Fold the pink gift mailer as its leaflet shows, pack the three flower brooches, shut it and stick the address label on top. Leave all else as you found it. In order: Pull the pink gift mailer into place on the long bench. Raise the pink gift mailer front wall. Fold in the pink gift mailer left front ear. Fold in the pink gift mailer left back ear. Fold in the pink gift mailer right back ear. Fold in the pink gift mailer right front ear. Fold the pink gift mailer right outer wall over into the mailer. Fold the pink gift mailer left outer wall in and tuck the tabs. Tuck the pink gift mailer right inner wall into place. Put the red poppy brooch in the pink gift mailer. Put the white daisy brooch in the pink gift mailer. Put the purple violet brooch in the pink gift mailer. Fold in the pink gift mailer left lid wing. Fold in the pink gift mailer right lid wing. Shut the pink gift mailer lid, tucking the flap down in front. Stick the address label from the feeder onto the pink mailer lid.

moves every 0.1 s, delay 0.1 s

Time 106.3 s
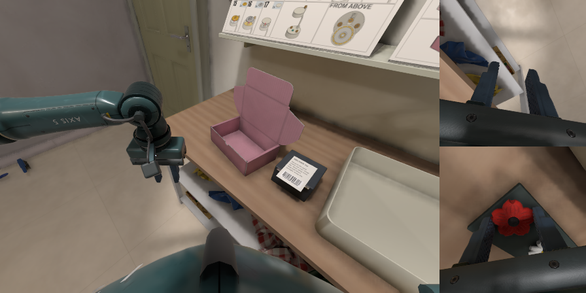C543 R692616239520598504478500597050e622555190 L467593313498600500400498500035e396541294 E500543

R495474500500500500497e498494495
R489465505e497494494
R482461511e497491494
R473461518500499500497e497490494
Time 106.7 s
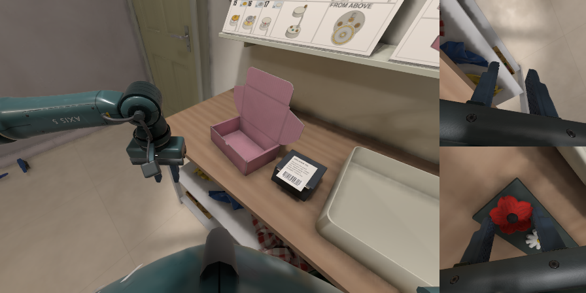C543 R690606240520598504478500597048e621553188 L467593313498600500400498500035e396541294 E500543

R466465524500498500500e498492496
R459475531500496500500e501497501
R452485537500494501497e503499504
R448493541500492501500e505498506
